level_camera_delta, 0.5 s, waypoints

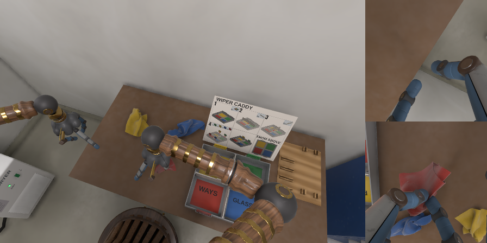R -99 887 268, 0 100 0, -59 0 81, 0, tips 0 -7 178, 129 0 171, 1 10 178, -116 0 177. L -554 943 434, 0 100 0, -54 -1 -84, 30, tips 0 25 179, 146 0 157, 0 -25 179, -144 0 159. Base. Camera 1090, 0 88 48, 100 0 0

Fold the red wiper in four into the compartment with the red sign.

R534483476499526500500t500528479i501500499m499459466r500500500 L500500500500500500501t500500500i500500500m500500500r497500498 B500500500
